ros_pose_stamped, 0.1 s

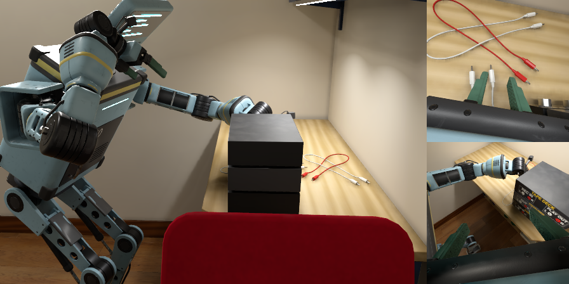R 353 -106 387, 32 70 -63, 94 -33 12, 110. L 768 216 50, 65 6 -76, 9 -100 0, 36. Base. Camera 856 -1131 551, -27 91 -32, 96 28 -1
right_pose: {position: {x: 0.3535, y: -0.1063, z: 0.3872}, orientation: {x: -0.722, y: -0.544, z: -0.377, w: 0.203}}
right_gripper: {position: 0.1100}
left_pose: {position: {x: 0.7681, y: 0.2157, z: 0.0498}, orientation: {x: -0.936, y: -0.041, z: -0.349, w: 0.017}}
left_gripper: {position: 0.0360}
base: {forward: 0.0000, left: 0.0000, turn_left: 0.000}

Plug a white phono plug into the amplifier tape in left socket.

right_pose: {position: {x: 0.3536, y: -0.1064, z: 0.3872}, orientation: {x: -0.722, y: -0.544, z: -0.377, w: 0.203}}
left_pose: {position: {x: 0.7762, y: 0.2218, z: 0.0318}, orientation: {x: -0.936, y: -0.041, z: -0.349, w: 0.017}}
base: {forward: 0.0002, left: -0.0001, turn_left: 0.000}
